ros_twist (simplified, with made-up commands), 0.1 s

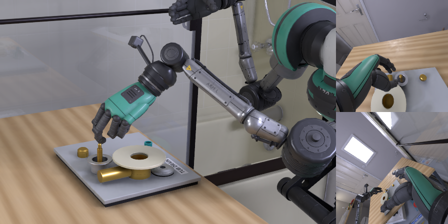R 344 -364 327, 50 86 -13, 85 -51 -11, 96, tips 15 -12 123, 21 106 124, 4 106 125, -13 107 122, -28 104 102. L 674 -36 120, 18 -38 -91, -90 -43 0, 26, tips 15 -26 124, 24 -67 126, 6 -67 125, -10 -40 66, -21 -39 60. Camera 967 1064 588, -34 -87 -34, -94 35 4

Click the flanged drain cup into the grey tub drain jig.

right_twist: {linear: {x: 0.000, y: 0.000, z: 0.000}, angular: {x: 0.00, y: 0.00, z: 0.00}}
right_gripper: {position: 0.096}
right_thumb: {thumb_x: 0.000, thumb_y: 0.000, thumb_z: 0.000}
right_index: {index_x: 0.000, index_y: 0.000, index_z: 0.000}
right_middle: {middle_x: 0.000, middle_y: 0.000, middle_z: 0.000}
right_ring: {ring_x: 0.000, ring_y: 0.000, ring_z: 0.000}
right_little: {little_x: 0.000, little_y: 0.000, little_z: 0.000}
left_twist: {linear: {x: 0.009, y: -0.011, z: -0.030}, angular: {x: 0.00, y: 0.00, z: 0.00}}
left_gripper: {position: 0.026}
left_thumb: {thumb_x: 0.000, thumb_y: 0.000, thumb_z: 0.000}
left_index: {index_x: 0.000, index_y: 0.000, index_z: 0.000}
left_middle: {middle_x: 0.000, middle_y: 0.000, middle_z: 0.000}
left_ring: {ring_x: 0.000, ring_y: 0.000, ring_z: 0.000}
left_little: {little_x: 0.000, little_y: 0.000, little_z: 0.000}
